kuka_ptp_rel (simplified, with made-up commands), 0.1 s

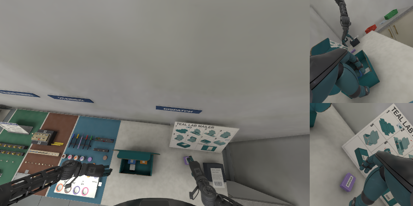R joints -47 54 -40 118 -53 -45 85, 115 -257 102, 2 -14 -99, 98 20 -1, 80, tips 15 -1 124, 24 94 125, 6 95 125, -10 40 66. L joints -19 81 -56 102 -30 37 30, 93 326 131, -3 -25 -97, 9 96 -26, 34, tips 15 -22 125, 24 -71 125, 6 -71 125, -10 -40 66. Torso joints 675. Base. Head 0 66. Camera 220 0 966, 41 0 -91, 0 -100 0

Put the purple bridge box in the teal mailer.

R: PTP_REL {A1 2.87, A2 -2.98, A3 -0.36, A4 -3.21, A5 1.29, A6 1.17, A7 -1.19}
R: GRIP(76.6)
R: SET_thumb({thumb_x -0.1, thumb_y 4.1, thumb_z 0.0})
R: SET_index({index_x 0.0, index_y -3.2, index_z 0.0})
R: SET_middle({middle_x 0.0, middle_y -2.2, middle_z 0.0})
L: PTP_REL {A1 -0.02, A2 0.15, A3 0.05, A4 0.01, A5 0.12, A6 0.06, A7 -0.07}
L: GRIP(34.2)
